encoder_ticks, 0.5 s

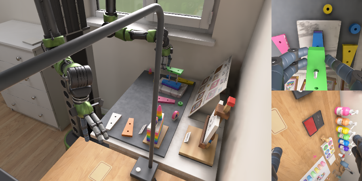R joints 17 6 101 -8 -106 -12, 565 -386 256, 62 -19 -76, 77 -1 64, 126, tips 0 -75 146, 12 74 147, -12 74 147. L joints 15 -11 108 -36 -84 -98, 398 364 175, 12 -3 -99, -8 100 -4, 27, tips 0 22 144, 12 -22 146, -12 -23 146. Torso joints 783. Base. Camera 1005 -658 835, -53 61 -59, 76 65 0
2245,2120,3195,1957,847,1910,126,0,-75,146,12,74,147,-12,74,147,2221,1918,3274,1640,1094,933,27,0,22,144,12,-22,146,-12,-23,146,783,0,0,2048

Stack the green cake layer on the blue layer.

2245,2120,3195,1957,847,1910,126,0,-75,146,12,74,147,-12,74,147,2220,1918,3240,1637,1122,955,12,0,6,139,12,-8,142,-12,-8,141,783,0,0,2048
